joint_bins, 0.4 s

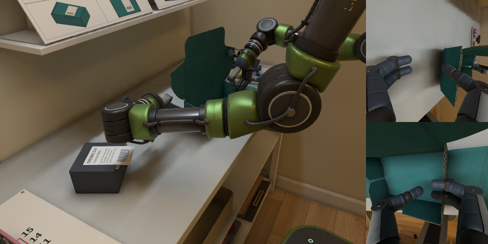R joints 0 3 91 59 -85 87, 519 -83 844, 17 32 -93, 2 -95 -32, 13, tips 0 -15 130, 12 15 131, -12 14 130. L joints 31 12 71 79 -103 62, 550 268 858, 38 -58 -72, -3 -79 62, 56, tips 0 37 135, 12 -36 136, -12 -36 136. Torso joints 672. Base. Camera -5 747 1289, 59 -62 -51, -74 -67 -4

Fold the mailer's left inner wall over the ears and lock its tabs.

128 128 128 128 128 128 33 128 128 128 128 127 128 128 128 128 113 114 138 141 146 129 114 128 128 128 128 128 128 128 128 128 128 128 128 128
